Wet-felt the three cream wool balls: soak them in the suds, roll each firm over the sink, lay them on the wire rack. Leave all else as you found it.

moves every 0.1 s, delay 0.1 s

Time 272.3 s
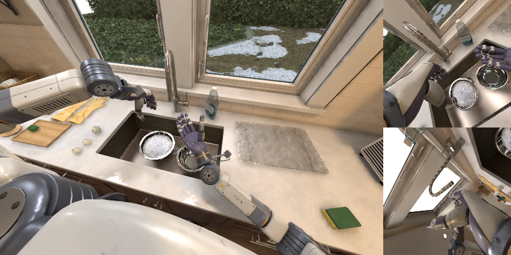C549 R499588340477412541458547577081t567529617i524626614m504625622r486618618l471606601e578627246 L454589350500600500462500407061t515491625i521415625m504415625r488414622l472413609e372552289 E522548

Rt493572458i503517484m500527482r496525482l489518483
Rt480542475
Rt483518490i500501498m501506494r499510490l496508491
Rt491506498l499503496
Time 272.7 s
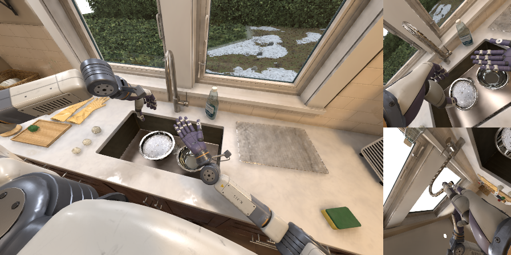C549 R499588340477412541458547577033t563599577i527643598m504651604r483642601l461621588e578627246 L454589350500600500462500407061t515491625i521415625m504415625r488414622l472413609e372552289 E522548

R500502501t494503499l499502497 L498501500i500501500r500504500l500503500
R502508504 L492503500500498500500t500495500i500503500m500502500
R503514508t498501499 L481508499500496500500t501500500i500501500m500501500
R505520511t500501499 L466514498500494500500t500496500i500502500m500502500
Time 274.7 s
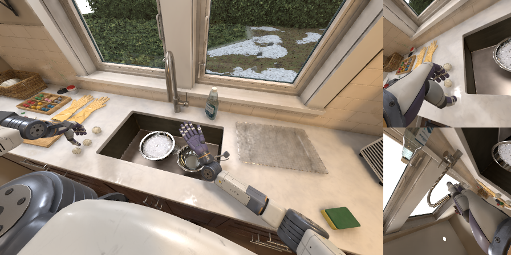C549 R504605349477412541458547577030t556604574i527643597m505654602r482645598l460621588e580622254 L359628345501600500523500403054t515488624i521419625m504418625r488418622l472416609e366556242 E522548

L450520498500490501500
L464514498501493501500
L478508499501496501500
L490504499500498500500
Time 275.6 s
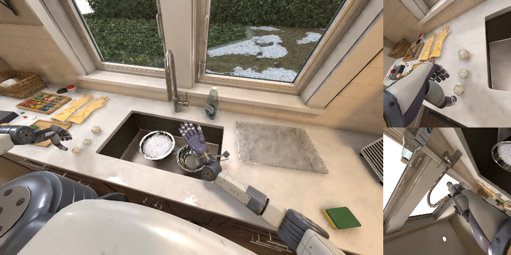C549 R503605349477412541458547577030t556604574i527643597m505654602r482645598l460621588e581622254 L340636344500600500536500407054t515488624i521419625m504418625r488418622l472416609e365557247 E522548

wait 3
L500506500
L500512500e500506503
L500520500
L499524501
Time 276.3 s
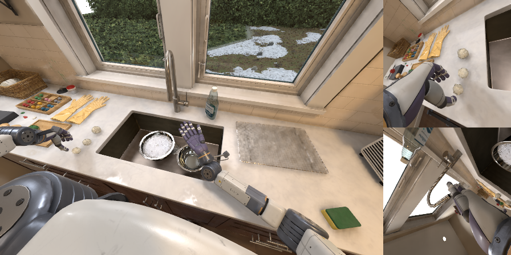C549 R503605349477412541458547577030t556604574i527643597m505654602r482645598l460621588e580622254 L340638344500600500536500407054t515488624i521419625m504418625r488418622l472416609e365558247 E522548

L499527501
L500526500t500494500i500506500m500506500r500506500l500505500
L500523500t500488500i500512500m500512500r500512500l500511500
R500500500 L499517500t500488500i500512500m500512500r500512500l500511500
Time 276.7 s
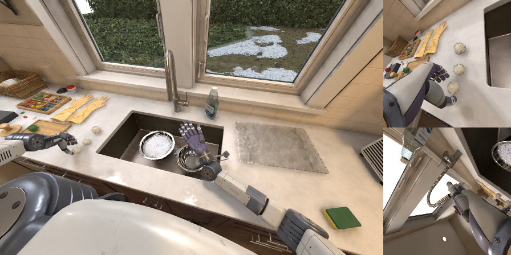C549 R503605349477412541458547577030t556604574i527643597m505654602r482645598l460621588e580622254 L340648344500600500536500407052t515487624i521420625m504420625r488419622l472417610e365560251 E522548

L500510500t500489500i500511500m500511500r500511500l500511500
Lt500497500i500505500m500506500r500505500l500504500
Lt500497500i500504500r500503500l500504500
Lt500498499r500506500l500507500
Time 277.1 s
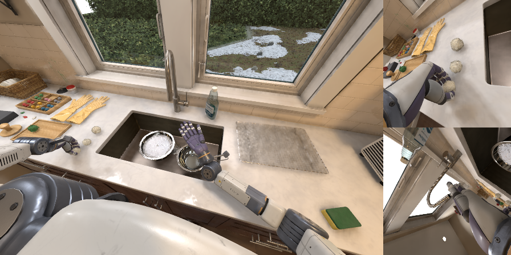C549 R503605349477412541458547577030t556604574i527643597m505654602r482645598l460621588e580622254 L339653344500600500536500407026t515475625i521433626m504433626r488433622l472430610e365561254 E522548

Lt500493498i500504499m500503499r500507500l500508500
Lt501489497i500507498m500504498
Lt501489497
Lm500503499
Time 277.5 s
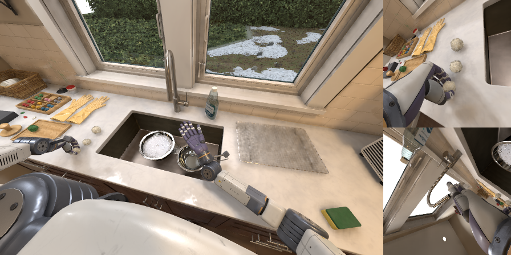C549 R503605349477412541458547577030t556604574i527643597m505654602r482645598l460621588e580622254 L339653344500600500536500407020t515471623i521436625m504435625r488440622l472438610e365561254 E522548

Lt500493499
L499500500t500495499
Lr500501500l501501500
Lt500497500m500502500r500502500l501502500
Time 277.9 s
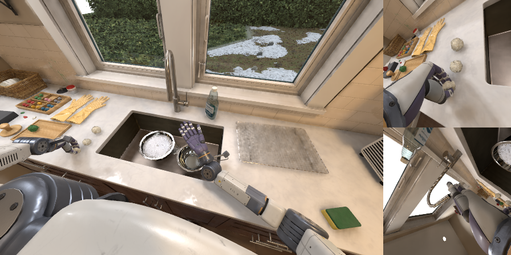C549 R503605349477412541458547577030t556604574i527643597m505654602r482645598l460621588e580622254 L339653344500600500536500407015t516467623i521438625m504437625r488441622l472438610e365561254 E522548

Lt499500500i500502500
Lt500501500
Lr500501500
L500496500t500500501i500501500m500501500
L500488500e500501493
L502476500t500499500
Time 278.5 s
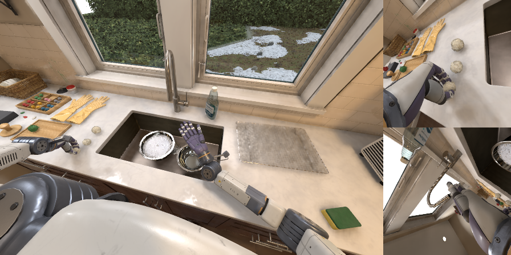C549 R503605349477412541458547577030t556604574i527643597m505654602r482645598l460621588e580622254 L339652344500600500536500407020t515472624i521437625m504437625r488443622l473440610e365560254 E522548

L505464501500501500500i500502500m500502500r500501500l500501500
L518464505500506501500l500502500
L537477512499513501500
L554492517498519500500e499496509
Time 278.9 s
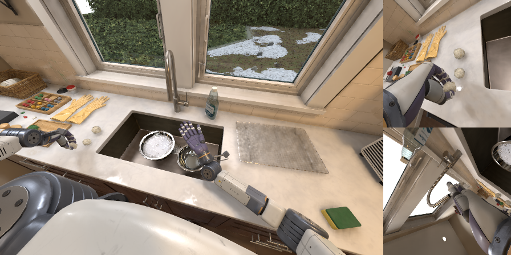C549 R503605349477412541458547577030t556604574i527643597m505654602r482645598l460621588e580622254 L344639345499600500531500405021t515473624i521437626m504438626r488444622l473442610e365558249 E522548

L562502520497522500500e499498518
L565506521497523500500e499499523
Re499499500 L565507521497522501500e500500529
L566507520497522501500e501499532
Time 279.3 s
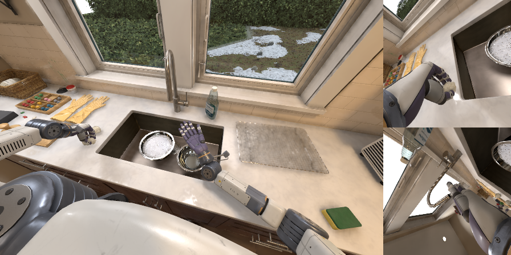C549 R503604349477412541458547577030t556604574i527643597m505654602r482645598l460621588e580622254 L368639353498600496502496400021t515473624i521437626m504438626r488444622l473442610e365556254 E522548

L565506520497522500500e503498537
L566508520497523500500
L565507521497523500500
L566507520498523500500
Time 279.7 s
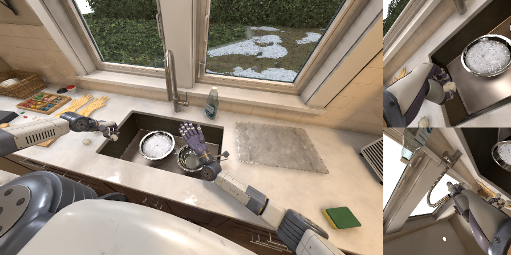C549 R503605349477412541458547577030t556604574i527643597m505654602r482645598l460621588e580622254 L394642361495600493471492405020t515473624i521437626m504438626r488444622l473442610e366556269 E522548

L565507520498522500500
L565508519497522501500
R500500500 L565510520497522501500
L559518519498520500500e530499556
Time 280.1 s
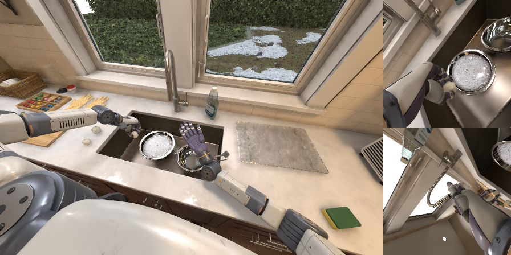C549 R503605349478412541458547577030t556604574i527643597m505654602r482645598l460621588e580622254 L420646369492599491443488419020t515473624i521437626m504438626r488444622l473442610e372555289 E522548

L550531518498517500500
L535542515499512500500
L520552510499507500500
L508556507
